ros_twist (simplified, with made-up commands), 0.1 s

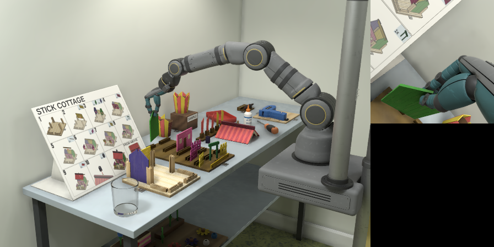R 676 69 152, 0 0 -100, 100 10 0, 1, tips 12 31 105, 18 43 106, 3 47 105. Base. Camera -380 1413 653, 53 -79 -30, -83 -56 0

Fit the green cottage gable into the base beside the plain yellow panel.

twist: {linear: {x: -0.060, y: 0.058, z: 0.024}, angular: {x: -0.01, y: 0.01, z: 0.67}}
gripper: {position: 0.000}
thumb: {thumb_x: 0.000, thumb_y: 0.000, thumb_z: 0.000}
index: {index_x: 0.000, index_y: 0.000, index_z: 0.000}
middle: {middle_x: 0.000, middle_y: 0.000, middle_z: 0.000}
cmd_vel: {linear: {x: 0.000, y: 0.000}, angular: {z: 0.00}}
